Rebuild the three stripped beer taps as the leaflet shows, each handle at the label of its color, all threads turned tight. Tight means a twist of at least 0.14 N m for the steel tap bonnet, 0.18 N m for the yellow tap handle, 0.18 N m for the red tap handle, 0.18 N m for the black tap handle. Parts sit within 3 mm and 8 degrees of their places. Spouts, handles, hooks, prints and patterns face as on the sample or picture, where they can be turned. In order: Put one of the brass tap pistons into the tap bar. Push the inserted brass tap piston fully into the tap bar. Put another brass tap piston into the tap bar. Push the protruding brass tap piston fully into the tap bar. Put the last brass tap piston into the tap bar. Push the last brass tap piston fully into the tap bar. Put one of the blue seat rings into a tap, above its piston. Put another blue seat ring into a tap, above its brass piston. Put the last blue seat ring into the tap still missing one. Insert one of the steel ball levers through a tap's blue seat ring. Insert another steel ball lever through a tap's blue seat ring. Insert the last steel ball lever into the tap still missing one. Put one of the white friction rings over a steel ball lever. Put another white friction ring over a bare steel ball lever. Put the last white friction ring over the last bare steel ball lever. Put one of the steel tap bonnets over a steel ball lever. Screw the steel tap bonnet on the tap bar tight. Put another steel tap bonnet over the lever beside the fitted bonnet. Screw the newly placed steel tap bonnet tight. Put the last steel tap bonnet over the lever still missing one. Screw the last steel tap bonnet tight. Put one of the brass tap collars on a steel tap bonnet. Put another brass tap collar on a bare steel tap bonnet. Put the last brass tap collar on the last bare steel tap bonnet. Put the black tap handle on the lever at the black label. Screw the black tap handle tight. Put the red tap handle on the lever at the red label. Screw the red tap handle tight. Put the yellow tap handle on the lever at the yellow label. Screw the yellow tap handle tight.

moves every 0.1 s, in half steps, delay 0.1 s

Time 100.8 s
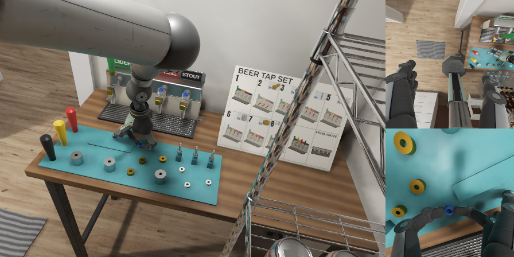C542 R474664411500600500414500552013t500482628i523597634m500513629r477592638e497547356 L357535439499600499599501483126t500576645i523426647m500426647r477426647e302453385

R489448524500470500500i500493505r500497502
R486448531500464500500i500493505m500496499r500495503
R486450531498462499500i500493504r500497502
R487452530498464499500t500504499i500493504r500497501
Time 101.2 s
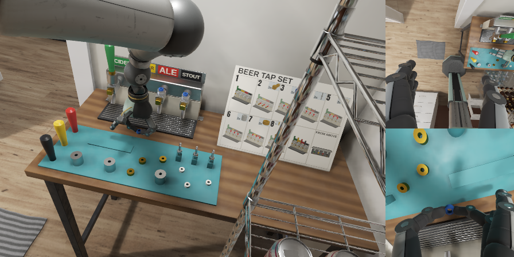C542 R472653417500600500404500528013t500483628i523589640m500514629r477587641e497541360 L357535439499600499599501483126t500576645i523426647m500426647r477426647e302453385

R487452530500464500500i500493504m500495498r500498501
R485452529500464500500i500493504r500498501
R485452529500464500500m500494498r500496502
R487452530500464500500
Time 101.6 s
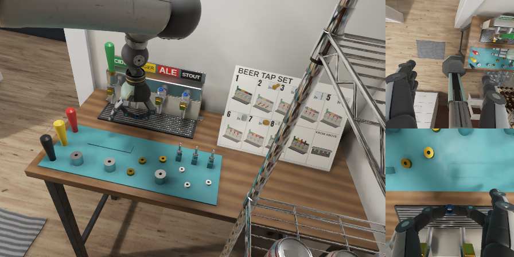C542 R469645422500600500400500505012t500484629i523582644m500514630r477585642e495537363 L357535439499600499599501483126t500576645i523426647m500426647r477426647e302453385

R486452531500464500500
R487452530500464500500r500497501
R485452529500464500500e479466527
R485452529500466500500r500497501
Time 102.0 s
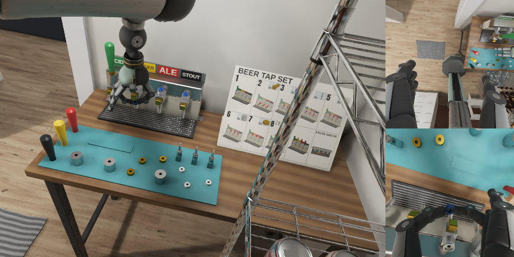C542 R467634429500600500403500477012t500484629i523580645m500514630r477581644e493531367 L357535439499600499599501483126t500576645i523426647m500426647r477426647e302453385

R487454530500466500500
R487456533500464500500
R490462536500466500500
R493478549500474500500
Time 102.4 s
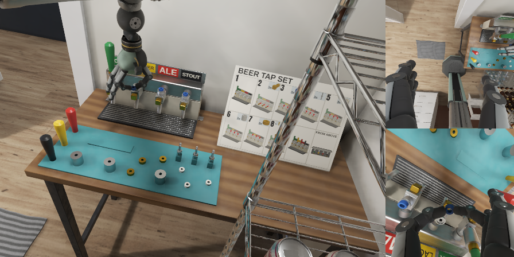C542 R464625437500600500412500452012t500484629i523580645m500514630r477579644e489524372 L357535439499600499599501483126t500576645i523426647m500426647r477426647e302453385

R500496556500484500500
R502504547501492498500
R502508533501496498500
R503504514
